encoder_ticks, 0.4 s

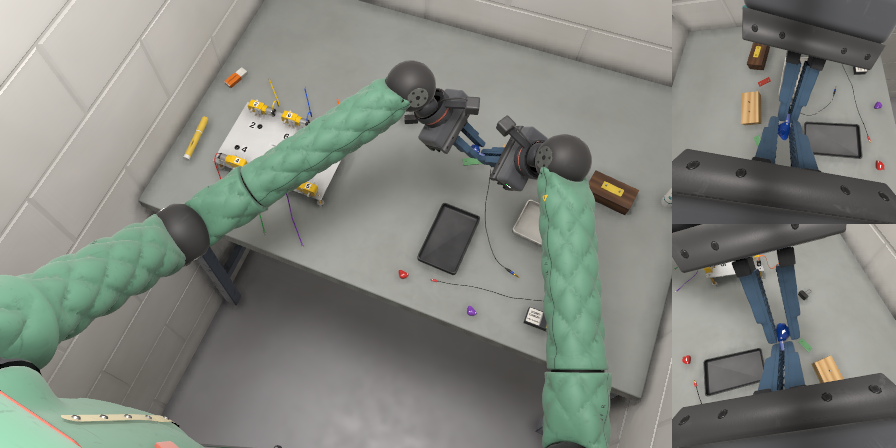R joints 39 26 -36 85 -109 72 -68, 894 -103 209, 20 65 -73, 96 1 27, 4. L joints 40 9 -35 82 52 -78 120, 895 -76 221, 20 -60 -78, -97 2 -26, 16. Torso joints 916. Camera 225 -268 1298, 33 29 -90, 52 -85 -8
2490,2346,1637,3013,806,2865,1279,4,2499,2154,1652,2981,2643,1165,3414,16,916

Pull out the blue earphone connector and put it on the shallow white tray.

2489,2350,1638,3014,809,2865,1276,0,2499,2154,1652,2981,2643,1165,3414,10,916
